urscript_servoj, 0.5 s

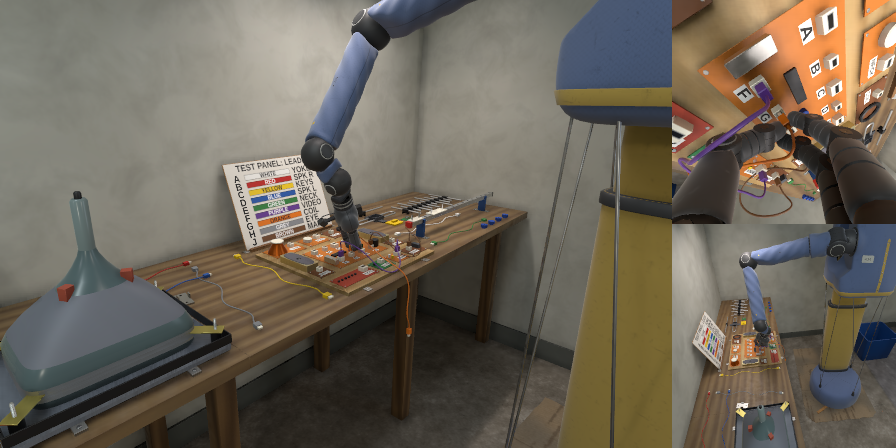R joints -32 80 -22 102 -69 -29 -140, 129 -761 781, -45 -25 -86, -32 -85 42, 0, tips 0 -9 175, 15 13 179, -15 1 174. Torso joints 922. Base. Camera 960 195 1232, -59 -75 -29, -78 62 0
servoj([-0.5542, 1.4035, -0.3866, 1.7722, -1.2052, -0.5082, -2.4413])
rq_move(255)
set_thumb([0.000, -0.009, 0.175])
set_index([0.015, 0.013, 0.179])
set_middle([-0.015, 0.001, 0.174])
set_torso([0.922])
set_base([0.000, 0.000, 0.0000])

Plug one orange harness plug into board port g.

servoj([-0.5350, 1.3768, -0.3935, 1.7481, -1.2117, -0.5234, -2.4612])
set_thumb([0.000, 0.014, 0.162])
set_index([0.015, -0.012, 0.167])
set_middle([-0.015, -0.010, 0.168])
set_base([0.000, 0.000, 0.0003])
